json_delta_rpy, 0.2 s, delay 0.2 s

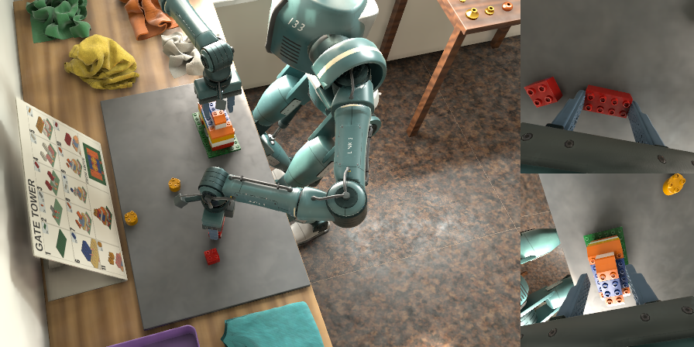R 326 70 151, 0 0 -100, 100 -3 0, 54. L 427 324 34, -1 0 -100, -52 -85 0, 63. Base. Camera 626 933 1373, -23 -45 -86, -92 38 5

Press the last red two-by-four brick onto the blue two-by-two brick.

{"right": {"position": {"x": 34.2, "y": -30.2, "z": 7.2}, "grip": 0.54}, "left": {"position": {"x": -8.9, "y": -28.2, "z": 27.6}, "rotation": {"roll": 0.0, "pitch": 0.0, "yaw": 3.1}, "grip": 0.48}}
